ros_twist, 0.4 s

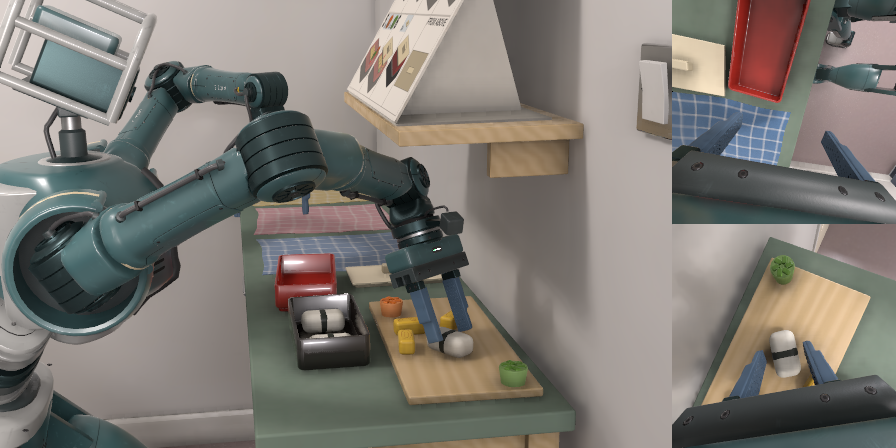R 527 -213 846, 22 -35 -91, -84 -55 1, 52. L 331 220 930, 0 0 -100, -100 9 0, 110. Base. Camera 193 -1305 1281, 16 96 -24, 99 -17 -2

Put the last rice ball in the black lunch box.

right_twist: {linear: {x: 0.000, y: 0.000, z: -0.028}, angular: {x: 0.00, y: 0.00, z: 0.00}}
right_gripper: {position: 0.052}
left_twist: {linear: {x: 0.000, y: 0.000, z: 0.000}, angular: {x: 0.00, y: 0.00, z: 0.00}}
left_gripper: {position: 0.110}
cmd_vel: {linear: {x: 0.000, y: 0.000}, angular: {z: 0.000}}
